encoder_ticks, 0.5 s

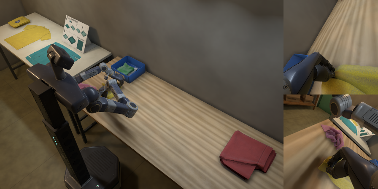R joints 19 54 -87 92 70 -60 -28, 368 89 838, 0 0 -100, -7 100 0, 3, tips 15 35 125, 21 53 126, 4 52 126, -13 47 122, -28 49 109. L joints 33 42 -57 78 50 -67 -26, 561 104 828, 0 0 -100, -67 74 0, 0, tips 14 -38 126, 21 -52 126, 4 -51 125, -13 -47 122, -28 -49 109. Torso joints 574. Base. Camera -460 -1228 2305, 50 52 -69, 68 -73 -6
2269,2659,1060,3090,2845,1365,1726,3,15,35,125,21,53,126,4,52,126,-13,47,122,-28,49,109,2421,2522,1395,2933,2617,1285,1757,0,14,-38,126,21,-52,126,4,-51,125,-13,-47,122,-28,-49,109,574,0,0,2048

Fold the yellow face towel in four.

2269,2679,1081,3123,2840,1339,1779,0,19,69,109,19,32,117,5,42,120,-13,47,122,-28,49,109,2414,2554,1413,2968,2626,1236,1793,0,19,-74,108,19,-32,117,5,-42,120,-13,-48,122,-28,-49,110,574,0,0,2048
